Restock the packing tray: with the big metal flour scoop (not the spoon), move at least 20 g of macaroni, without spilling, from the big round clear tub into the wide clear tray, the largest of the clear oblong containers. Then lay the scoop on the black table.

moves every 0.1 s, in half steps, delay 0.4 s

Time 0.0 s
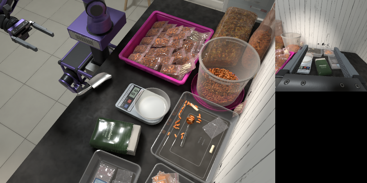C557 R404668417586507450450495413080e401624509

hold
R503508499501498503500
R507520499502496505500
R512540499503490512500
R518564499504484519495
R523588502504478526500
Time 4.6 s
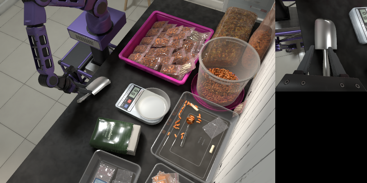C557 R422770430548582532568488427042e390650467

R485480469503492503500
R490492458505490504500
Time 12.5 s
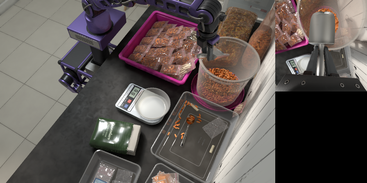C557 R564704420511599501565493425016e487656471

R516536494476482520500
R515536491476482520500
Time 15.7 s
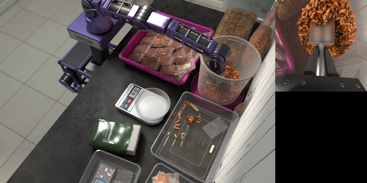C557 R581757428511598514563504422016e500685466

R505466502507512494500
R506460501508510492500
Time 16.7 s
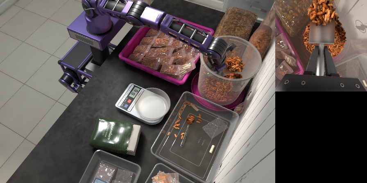C557 R583739429527594523545509411016e493675463

R496426498506510487500
R493426497508508486500
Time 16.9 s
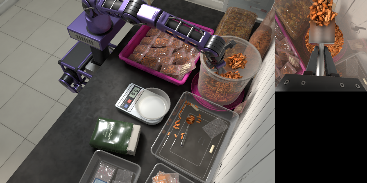C557 R583732429532591525542510410016e489671462

R484430491509508484500e452464490
R476436489508510482500e438456488
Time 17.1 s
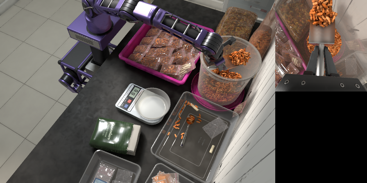C557 R583725428538589526540510409016e486667462

R471442487508508477500
R472452490510506474500
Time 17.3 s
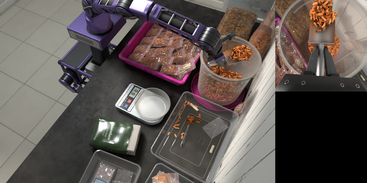C557 R582717428543586527537510408016e483662462

R474466490510506472500
R477478492511504470500
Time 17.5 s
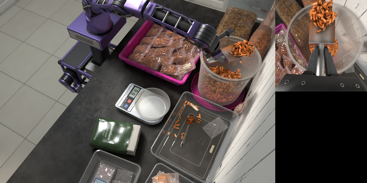C557 R580710427550582527534510407016e476657460

R485488493512502468500
R490496493512502468500
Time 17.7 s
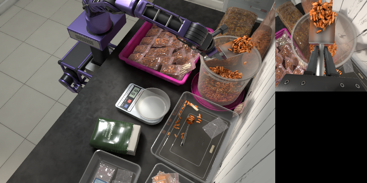C557 R576704426558576529533510406016e468653459

R494504495511500465500
R497508497510500467500
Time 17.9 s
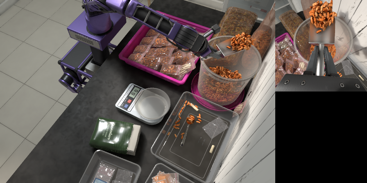C557 R574702425567568530532510406016e461651457

R499506497507500479500
hold
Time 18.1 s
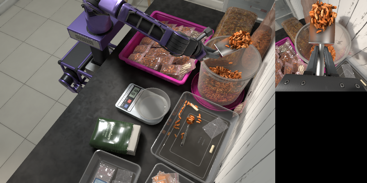C557 R573701424575558533533510406016e454652454

hold
hold
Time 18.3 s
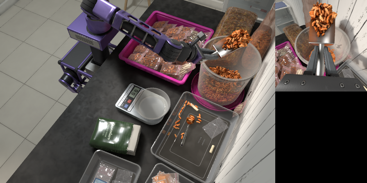C557 R572702424581547535534510407016e449655450

hold
hold
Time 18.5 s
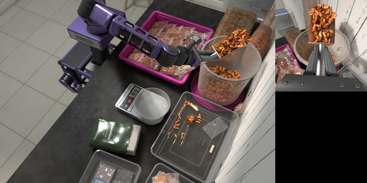C557 R572702424583544535535510407016e448657449

hold
hold
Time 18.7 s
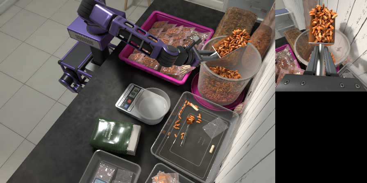C557 R572702424583544535535510407016e448657449

hold
R495500491
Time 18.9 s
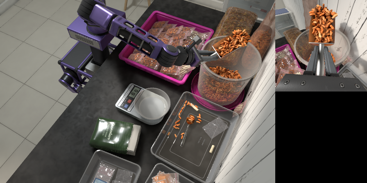C557 R572702424583544535535510407016e448657449

R488502482500502500500
R481502465499506502500
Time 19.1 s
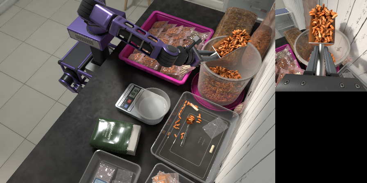C557 R572702424583544535535510407016e448657449

R474502451499508502500e485506493
R463504435499510502500e483510490
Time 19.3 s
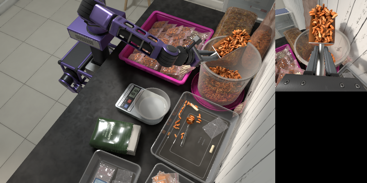C557 R572702423583544535535510407016e448657449

R456506421498512504500e483512488
R452504415498512504500
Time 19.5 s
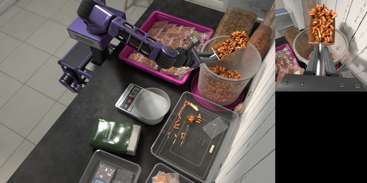C557 R570703420583545533533509406016e447657449

R450506410498514504500
R449508412498514504500
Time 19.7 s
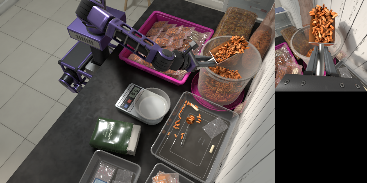C557 R566703413584546530529509405016e445658447

R452510415497512503500
R457520420497512503500
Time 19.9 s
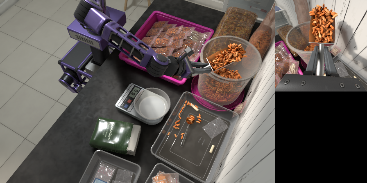C557 R561704403584547526525509403016e444660446

R463532431498512504500
R467548441498512504500
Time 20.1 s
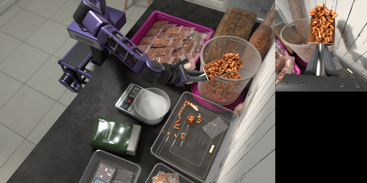C557 R555705394585549521519509402016e443662445

R473564448498512504500
R479576458499510502500
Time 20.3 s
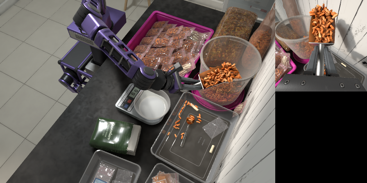C557 R550707384585550517515508401016e443665443

R482584466499508502500e492544483
R483588470498508504500e490546483
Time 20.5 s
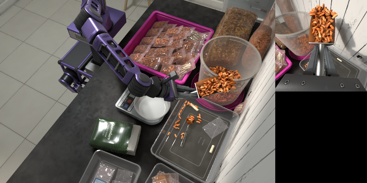C557 R546712378585552513510508401016e443668442

R483588469497510503500
R483586469497510501500
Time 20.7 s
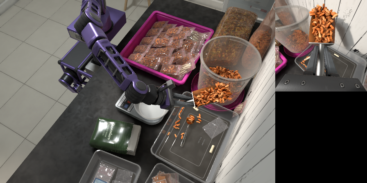C557 R544720373584553509506508401016e443672440

R484582471495508502500
R488570473488504501500
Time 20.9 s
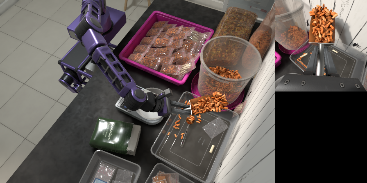C557 R542730370584554507503507400016e442677438

R490558474483502499500
R494542475475498498500
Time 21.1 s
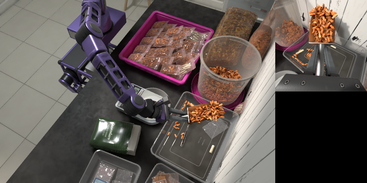C557 R540740366584554503500506400016e441682436

R497528477468494499500
R502518477461492498500
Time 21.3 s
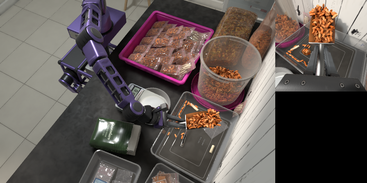C557 R539748363583555500498502400016e441687435

R501512474455490498500
R501508474452486500500
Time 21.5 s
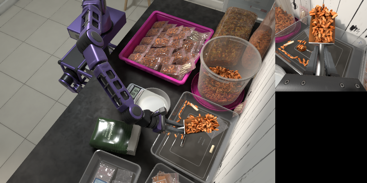C557 R538753360584554495499493400016e440690434

R503502473449484501500
R505500474446484502500
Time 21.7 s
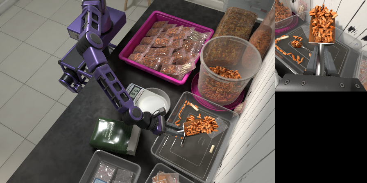C557 R538755358584553490502479402016e439692434

R503494473444484503500
R504492476440482506500
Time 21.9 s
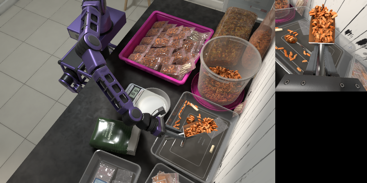C557 R538756355585551485507461408016e438695433

R508490477439480508500
R510488483439478508500
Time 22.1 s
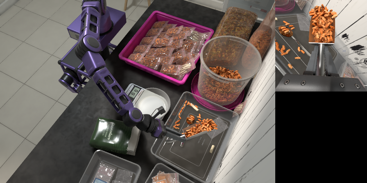C557 R539756352585548480513443419016e437697433

R509484484438478507500
R509482489438478507500e488534497
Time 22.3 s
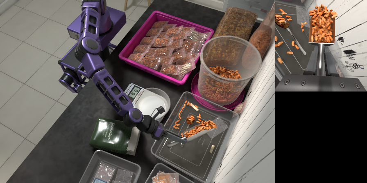C557 R539756349585546475520427434016e435699433

R512480492439478508500
R514476498442478507500
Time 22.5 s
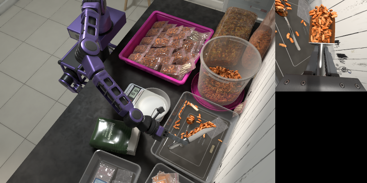C557 R540754347586543472527415455016e435702433

R514472502442476507500
R515470507442478507500
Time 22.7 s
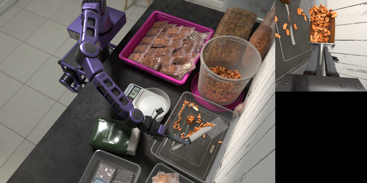C557 R541752346587538470533408479016e434705432

R513470510447480507500
R512472512452480505500
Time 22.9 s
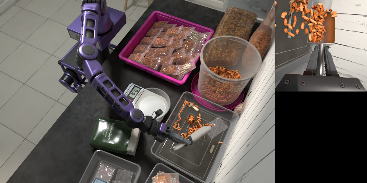C557 R543750345589535469537407503016e433708432

R510476511455482504500
R510482513463484503500
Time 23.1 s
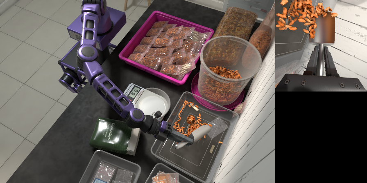C557 R545747346590531469539412526016e433710432

R508486512472488503500
R506492507482492501500
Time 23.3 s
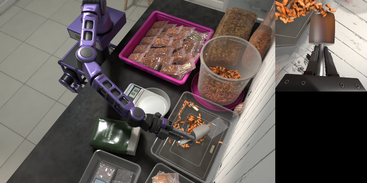C557 R546744347592527471538420545016e432712432

R502496505489496500500
R501498503496498500500
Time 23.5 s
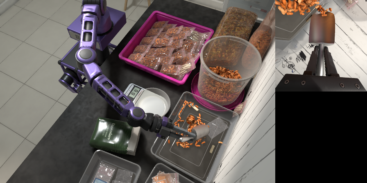C557 R547742348593525472537428559016e432714433

hold
hold
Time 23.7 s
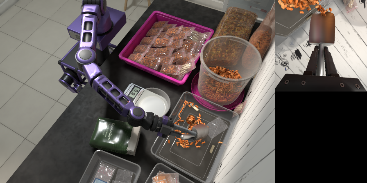C557 R547741349594523473535433565016e432714433

hold
hold
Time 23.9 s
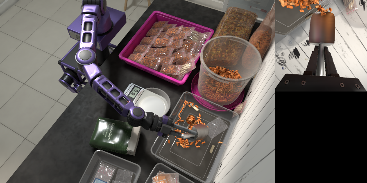C557 R547740349594523474535434567016e431715433

hold
hold
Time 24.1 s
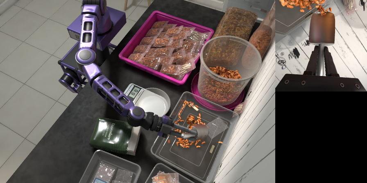C557 R547740349594523474535434567016e432715433

hold
hold
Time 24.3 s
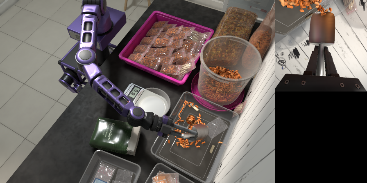C557 R548740349594523474535434567016e432715433

hold
hold
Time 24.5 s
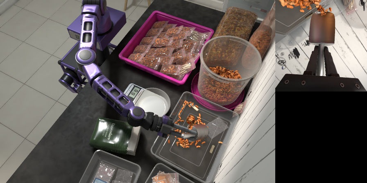C557 R548740349594523474535434567016e432715433

hold
R489498495486502507500
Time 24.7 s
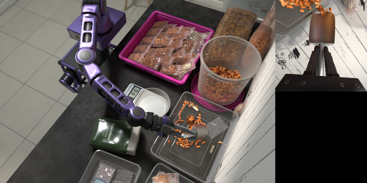C557 R548740349594523474535434567016e432715433

R475498491472506514500
R459496484460510522500
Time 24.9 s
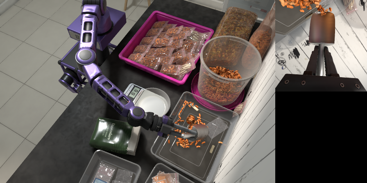C557 R548740349594523474535434567016e432715433

R450496480448512527500
R444496477446514528500
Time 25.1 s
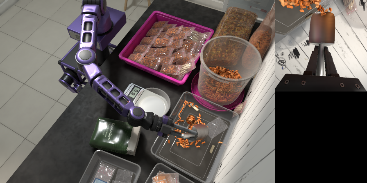C557 R547740349593524472537438569016e430714433

R448498479448514527500
R464506486462508520500
